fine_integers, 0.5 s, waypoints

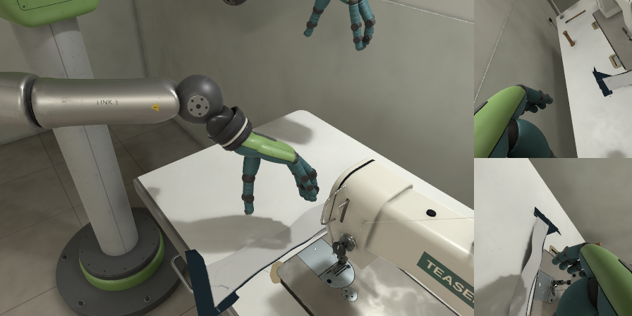R 708 -30 848, 37 -21 -91, 56 83 4, 90, tips 15 -5 124, 21 100 125, 4 99 125, -12 100 122, -27 96 106. L 636 282 1026, 0 0 -100, -100 0 0, 96, tips 15 12 123, 21 -106 124, 4 -106 125, -13 -107 122, -28 -104 102. Camera 903 -406 1279, -47 62 -63, 80 60 0
70820,-2991,84766,8072,25890,-1264,8991,1521,-541,12416,2096,9955,12501,403,9945,12521,-1234,9979,12160,-2720,9629,10635,63563,28201,102606,22206,-22212,-19,9600,1501,1195,12310,2112,-10563,12425,394,-10616,12531,-1257,-10692,12153,-2814,-10437,10222

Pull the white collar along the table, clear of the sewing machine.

74584,-1924,80651,6693,25802,-1311,9043,1505,-619,12405,2105,10058,12492,399,10002,12524,-1242,10035,12166,-2807,9948,10440,63973,29403,103149,22216,-22209,-2,9600,1500,1194,12310,2112,-10562,12425,394,-10616,12531,-1257,-10692,12153,-2815,-10436,10223
